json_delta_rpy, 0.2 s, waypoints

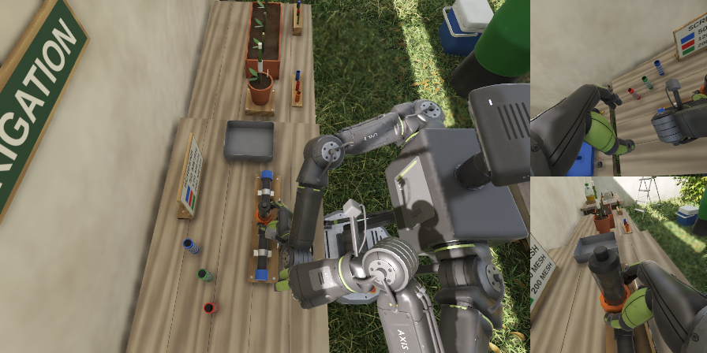R 494 -3 108, 62 -33 -71, -46 -89 1, 54, tips 15 12 125, 24 80 125, 6 81 125, -10 40 65, -21 39 58. L 418 219 363, 0 0 -100, -99 -17 0, 68, tips 15 -6 125, 24 -88 126, 7 -88 125, -10 -40 66, -22 -39 59. Base. Camera 504 276 983, -1 -44 -90, -100 1 1

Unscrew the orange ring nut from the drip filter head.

{"right": {"position": {"x": 0.6, "y": -1.5, "z": -0.5}, "rotation": {"roll": -0.1, "pitch": 0.2, "yaw": 12.9}, "grip": 0.40, "thumb": {"thumb_x": 2.2, "thumb_y": 26.8, "thumb_z": -5.1}, "index": {"index_x": -1.1, "index_y": -13.2, "index_z": -2.2}, "middle": {"middle_x": -0.1, "middle_y": -14.1, "middle_z": -3.1}, "ring": {"ring_x": 0.0, "ring_y": -0.1, "ring_z": -4.2}, "little": {"little_x": 1.1, "little_y": 1.0, "little_z": -4.2}}, "left": {"position": {"x": 0.0, "y": -0.5, "z": 0.0}, "rotation": {"roll": -0.3, "pitch": 0.0, "yaw": -0.4}, "grip": 0.70, "thumb": {"thumb_x": 0.1, "thumb_y": 0.2, "thumb_z": 0.0}, "index": {"index_x": 0.0, "index_y": -0.2, "index_z": 0.0}, "middle": {"middle_x": 0.2, "middle_y": 0.0, "middle_z": 0.1}, "ring": {"ring_x": -0.3, "ring_y": -0.1, "ring_z": 0.5}, "little": {"little_x": 0.2, "little_y": -0.1, "little_z": -0.1}}, "base": {"forward": 0.3, "left": 0.5, "turn_left": 0.0}}
